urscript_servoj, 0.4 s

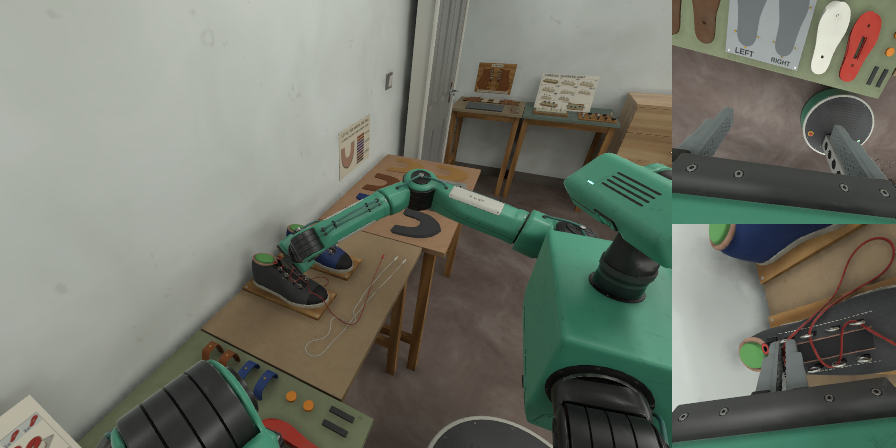R joints 99 13 -107 71 59 -81 168, 807 -106 135, 58 -38 -73, -75 11 -65, 6. L joints 165 70 -139 95 113 -112 19, 456 533 367, 0 0 -100, 0 -100 0, 110. Torso joints 535. Base. Camera 314 599 817, 35 -76 -54, -91 -41 -2
servoj([1.7346, 0.2212, -1.8676, 1.2351, 1.0381, -1.4137, 2.9342]) # right
rq_move(242) # right
servoj([2.8797, 1.2277, -2.4262, 1.6514, 1.9648, -1.9527, 0.3250]) # left
rq_move(0) # left
set_torso([0.535])
set_base([0.000, 0.000, 0.0000])

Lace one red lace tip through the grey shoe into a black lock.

servoj([1.7252, 0.2009, -1.8646, 1.2112, 1.0352, -1.4120, 2.9317]) # right
rq_move(254) # right
